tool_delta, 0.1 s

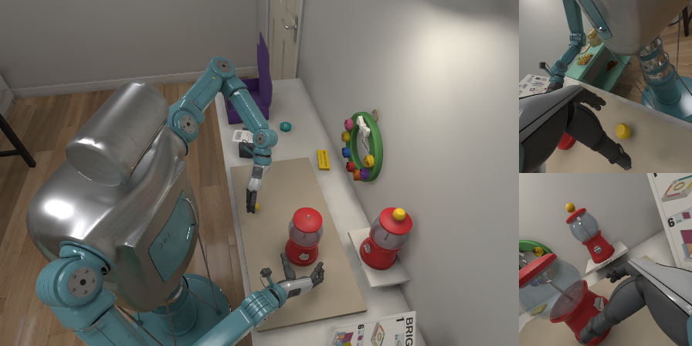R 132 946 479, 17 31 94, 97 13 -22, 96, tips 15 -12 123, 21 106 124, 4 106 125. L -16 957 736, 0 100 0, 23 0 97, 96, tips 15 11 124, 21 -104 125, 4 -104 126. Base. Camera 1051, 0 75 67, 100 0 0

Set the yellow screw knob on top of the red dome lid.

R501500512t500500500 L500500510500500500498t500495501i500505501m500505500 B500500500
